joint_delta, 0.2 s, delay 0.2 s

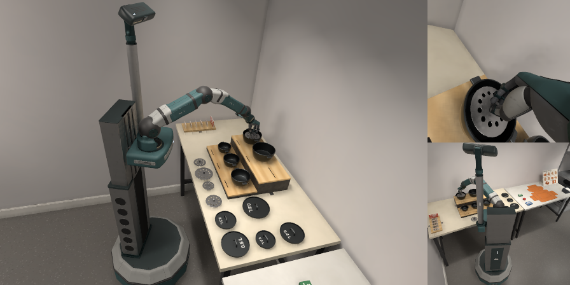R joints -38 62 63 19 -1, 638 467 167, 0 -1 -100, 78 62 0, 3, tips 15 37 124, 24 53 124, 6 56 125. Torso joints 753. Base. Camera 463 -1120 1151, -5 82 -57, 99 11 7

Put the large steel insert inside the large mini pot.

R500532489478500497t499508497i499498499m500494497 B500500500
